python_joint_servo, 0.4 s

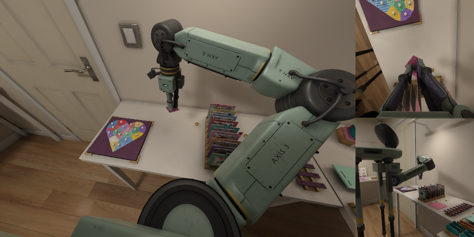R joints 49 113 -69 115 -60 98 -7, 602 104 205, 0 -1 -100, 98 -18 0, 10. Torso joints 611. Base. Head 10 48. Camera 234 14 539, 66 12 -74, 17 -98 0
arm.servo_j([0.853, 1.981, -1.202, 2.002, -1.046, 1.710, -0.123])
arm.gripper.move(0.010)
torso.move(0.611)
base.move(0.000, 0.000, 0.000)
head.move(0.175, 0.836)

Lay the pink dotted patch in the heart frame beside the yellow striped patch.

arm.servo_j([0.515, 1.972, -1.224, 1.963, -1.063, 1.709, 0.159])
arm.gripper.move(0.006)
torso.move(0.610)
